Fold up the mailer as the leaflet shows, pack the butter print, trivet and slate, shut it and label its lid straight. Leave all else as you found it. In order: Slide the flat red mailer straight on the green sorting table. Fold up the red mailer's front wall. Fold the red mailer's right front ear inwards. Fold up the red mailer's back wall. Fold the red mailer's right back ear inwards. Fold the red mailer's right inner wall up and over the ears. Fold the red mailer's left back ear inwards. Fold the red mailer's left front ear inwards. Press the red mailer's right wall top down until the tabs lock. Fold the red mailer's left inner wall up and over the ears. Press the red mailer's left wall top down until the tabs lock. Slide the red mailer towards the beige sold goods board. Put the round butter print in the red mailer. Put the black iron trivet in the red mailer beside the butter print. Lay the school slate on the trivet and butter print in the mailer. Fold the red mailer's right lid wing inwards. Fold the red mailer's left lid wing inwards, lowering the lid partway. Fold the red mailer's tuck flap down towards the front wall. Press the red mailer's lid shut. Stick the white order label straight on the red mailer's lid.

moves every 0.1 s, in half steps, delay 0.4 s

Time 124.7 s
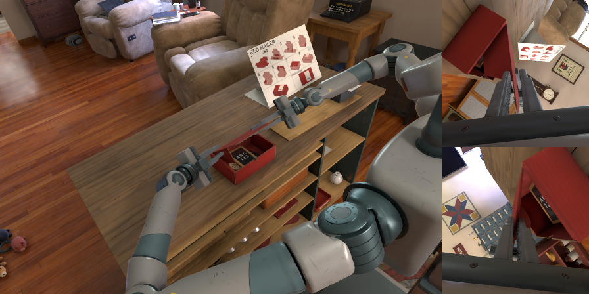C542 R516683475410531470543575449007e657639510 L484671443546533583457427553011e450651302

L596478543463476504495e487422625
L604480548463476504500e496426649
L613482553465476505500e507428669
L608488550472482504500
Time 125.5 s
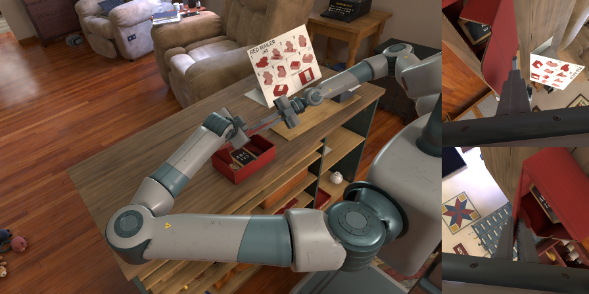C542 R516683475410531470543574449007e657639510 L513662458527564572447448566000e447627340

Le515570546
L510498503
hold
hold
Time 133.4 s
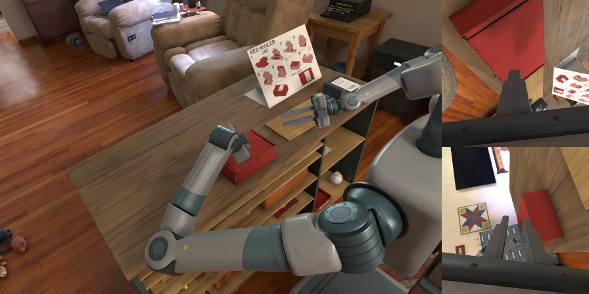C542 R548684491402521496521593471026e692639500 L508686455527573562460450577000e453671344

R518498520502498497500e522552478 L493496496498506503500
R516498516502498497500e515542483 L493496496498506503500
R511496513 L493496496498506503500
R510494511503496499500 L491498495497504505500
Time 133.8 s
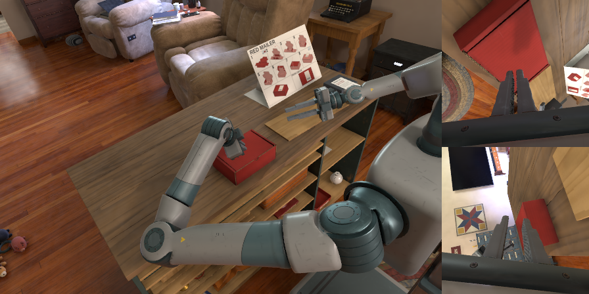C542 R553682498403523495523594474026e701648494 L505684454528579555472452583006e452663346

R509494508503494499500 L493496496497504505500
R511494509 L493496496497506505500
R511494509503496499500 L493496496496506502500
R511494509503496499500 L493496496496506502500
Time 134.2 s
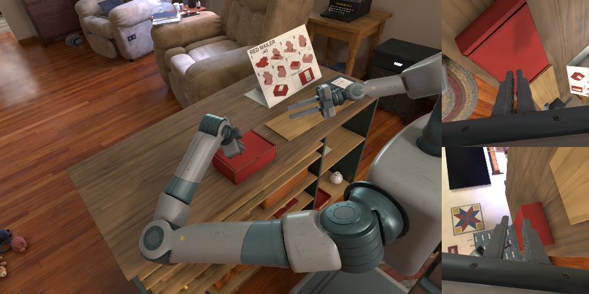C542 R555683501403525494525593475026e704653491 L503684453528580553475453585006e451662346

R511494509503494499500 L493496496498506503500
R508496510 L493496496497506505500
R510496511501496498500 L493496496
R508496510501496498500 L493496496498504503500
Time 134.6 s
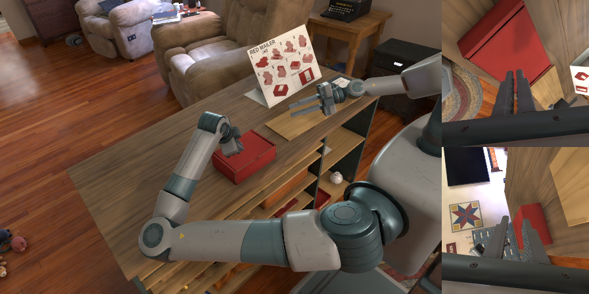C542 R557682502404525492526594477026e705655490 L502683453528582550479454586006e451661347

R515496514501494498503 L490494494497508505504
R536494542505490496500 L474488489490520513500
R559492572510486492505 L457482486482532522503
R579488598513486489500 L443478483477542531500
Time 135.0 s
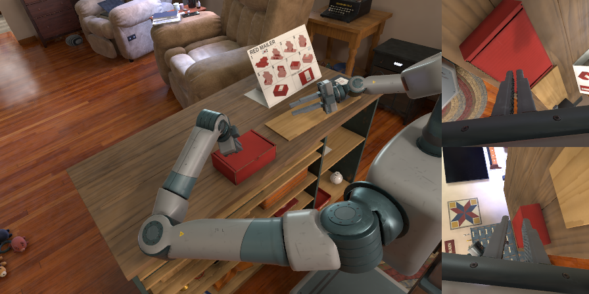C542 R559682504404526489528593478026e705656490 L501683453528583548482455588006e451659348

R587488607515488490504 L437476481475548534503
R590490611515494490500 L432476481474550536500
R591492614516498489504 L431474480474550536504
R590494616516502489500 L429474479474550536500e508428549
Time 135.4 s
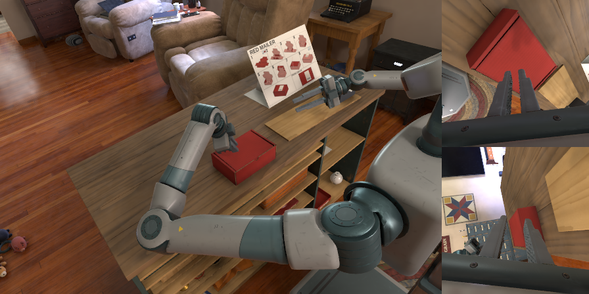C542 R566681514406530485533593484033e707656489 L496681451526589538500461592013e451654352

R590494616516502489503 L429472479474548536503e508414542
R590496616516502489500e492494505 L426472480474548536500e507396532
R590494616516502489504e478494517 L430472482475546534504e510394527
R589494617516502489500e469498521 L448478486481534524500e509422519
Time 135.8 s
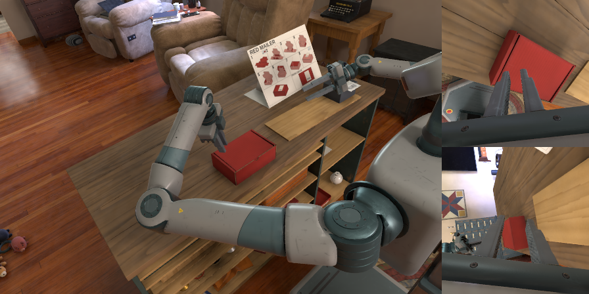C542 R581680533408537485538592493041e708654488 L485678449515597519532477592020e451644360

R585494611515502490500 Le507454511
R561496578511502493500
R532498540
R511496513 L499498497
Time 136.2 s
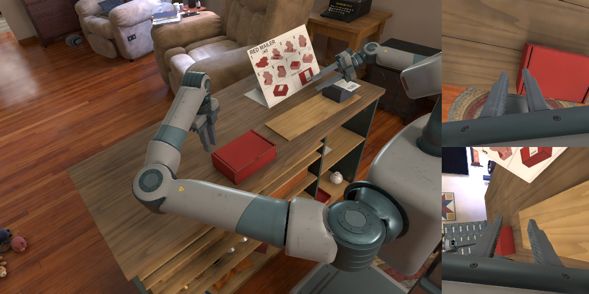C542 R593679549410542488543590499048e707653489 L475674446501600504555496583027e452631364

hold
hold
hold
B499500495
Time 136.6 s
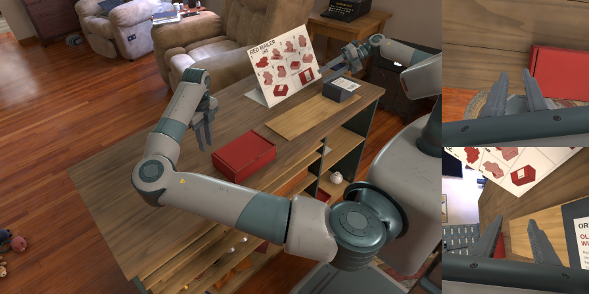C542 R603679562412546491546589504048e703653492 L472673446498600501559500580027e453625364

B498500482
B495500464
B493500449
B492499440
B492499439
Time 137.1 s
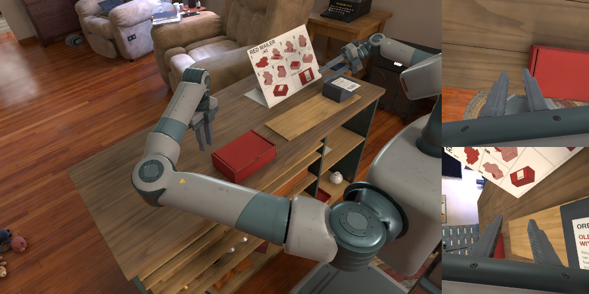C542 R605679562412547493546588504048e706653490 L473673447498600501560500580027e453625367

B493500445
B495500457
B497500475
hold
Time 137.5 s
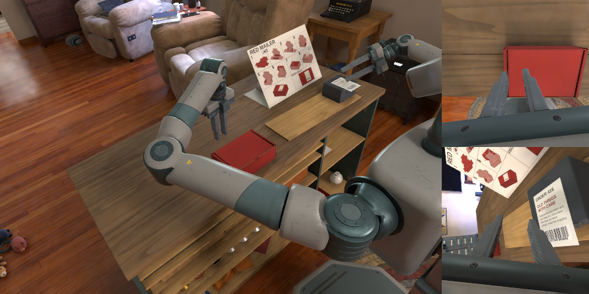C542 R634679559412547504546589498048e723653476 L489673462498600502570500572027e458625384

hold
hold
hold
hold
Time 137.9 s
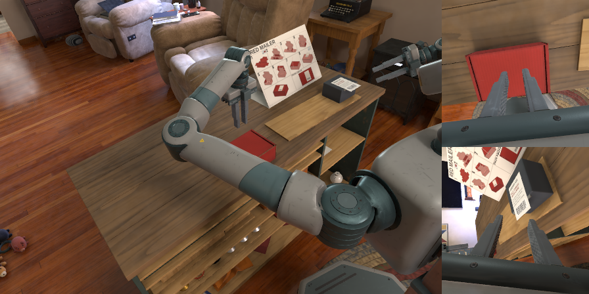C542 R662679553413546516546589492048e740653459 L505673475498600502579500562027e465625402

R484518500502498515500
R466538503505498528495
R459552505507498535500
R461548506507500535500e462598504
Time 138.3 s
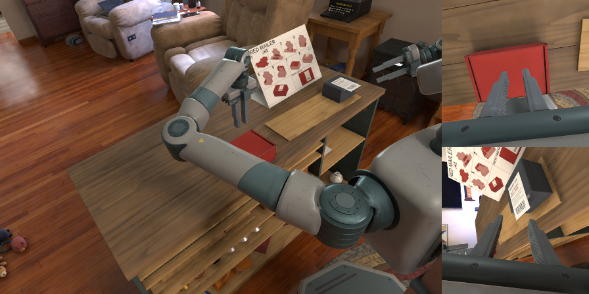C542 R662679553413546515546589492048e740653459 L505673475499600502578500562027e465625402

R467542506506500531495e448618502
R462540504507500529500e429638503
R453542506505500528497e410640504
R442536507504500524500e411616509
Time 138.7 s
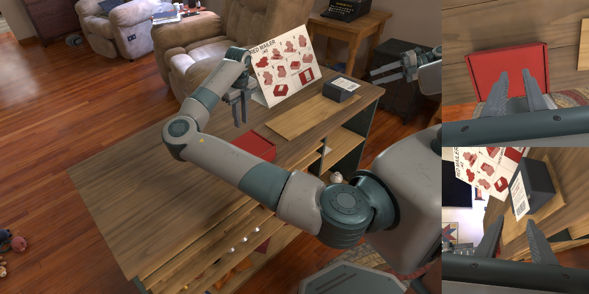C542 R658684553408536515536593494043e738658460 L505673475499600502578500562027e465625402

R438524508502500517500
R449510505
R468500502
hold
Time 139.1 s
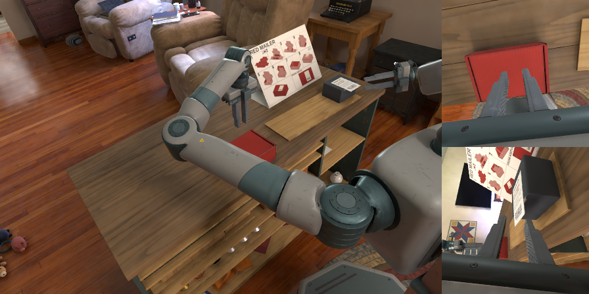C542 R651692555403518516518598498035e725683460 L505673475499600502578500562027e465625402

hold
hold
R499496498500500500465
hold
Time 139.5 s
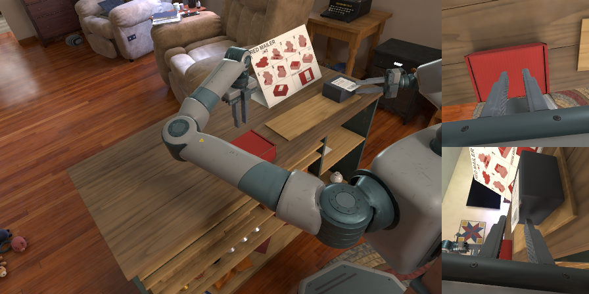C542 R644694556402512516512599498035e720688461 L505673475499600502578500562027e465625402

hold
hold
hold
hold
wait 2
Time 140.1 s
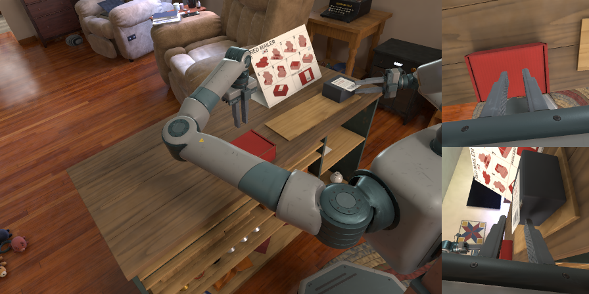C542 R643694556402512516512599498035e719688461 L505673475499600502578500562027e465625402

hold
hold
R509484484
R519462470
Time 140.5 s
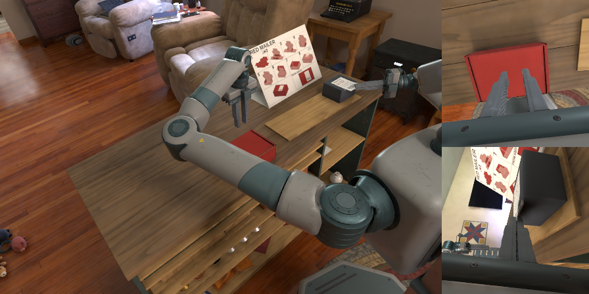C542 R643694556402511515510599497000e719688461 L505673475499600502578500562027e465625402

R522422465
R519394470
R510408480
R503444488
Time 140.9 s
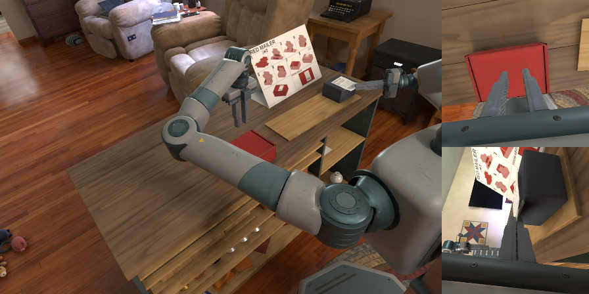C542 R644692555402511516511599497000e721688459 L505673475499600502578500562027e465625402

hold
hold
hold
hold
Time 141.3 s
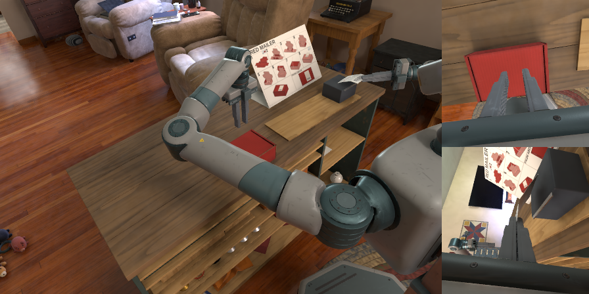C542 R647679551402512516512599498000e727683457 L505673475499600502578500562027e465625402

hold
hold
R499496496
hold
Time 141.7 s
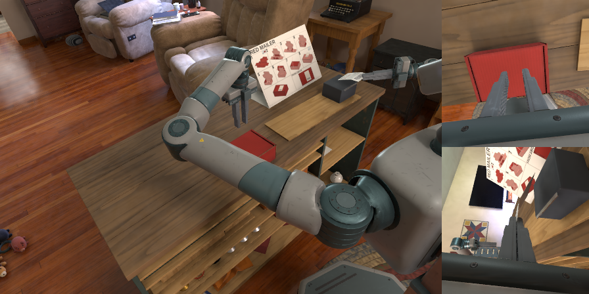C542 R647678551402512516512599498000e728682457 L505673475499600502578500562027e465625402

hold
hold
R460498472 L497498497
R420498445 Le501486498
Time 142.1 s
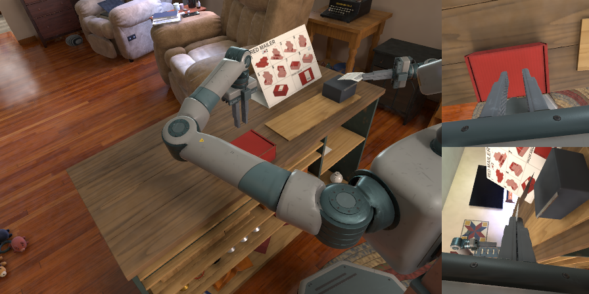C542 R647678551402512516512599498000e728682457 L505673475499600502578500562027e465625402

R386500423
R376500414 L497496495
R375500412500498500500
R375500412
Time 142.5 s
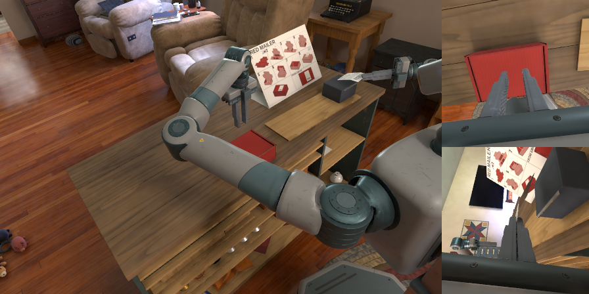C542 R642678548402512516512599498000e729683456 L505673475499600502578500562027e465625401

R374498414e488514499
R374500414502498501500e484510506
R375498412
R375500412
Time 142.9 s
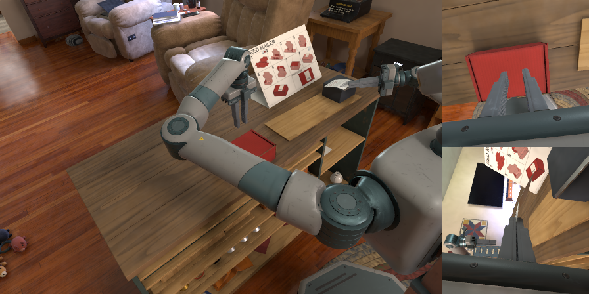C542 R622678535402513515513599498000e730687452 L505673475499600502578500562027e465623401

R375500412500498500500
R374498414
R374498414
R374498414500498500500
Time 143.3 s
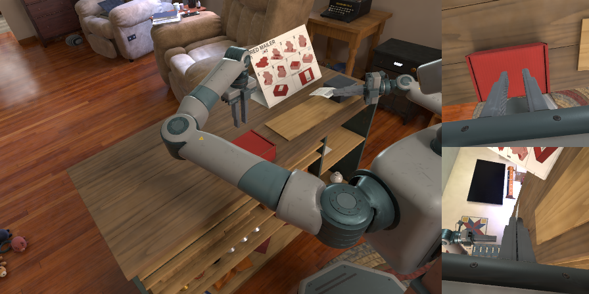C542 R602679521402513515513599498000e727688453 L505673475499600502578500562027e465623401

R375500412
R373500411
R375500412501498498500
R374500414
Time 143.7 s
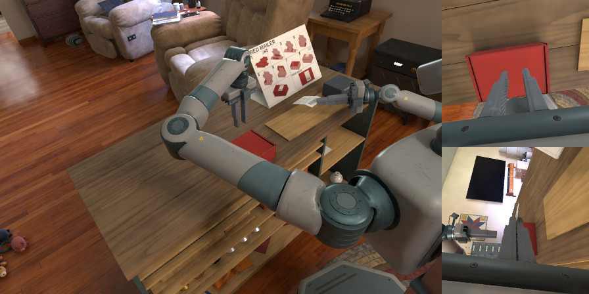C542 R581679508402513514513599498000e721688459 L505673475499600502578500562027e465623401

R376498416501498498500
R376500416
R376500416501498498500
R374502416
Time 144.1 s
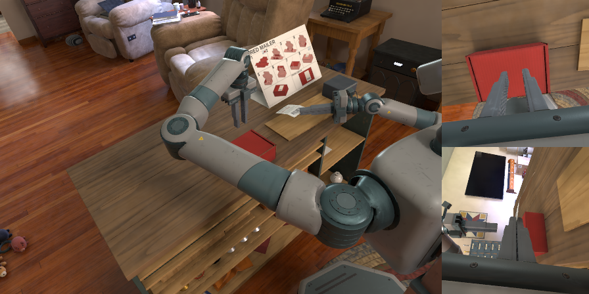C542 R561680494402513513513599498000e704698463 L505673475499600502578500562027e465623401

R374500416499500498500
R376502414499500498500
R382508416499500496500
R394518419
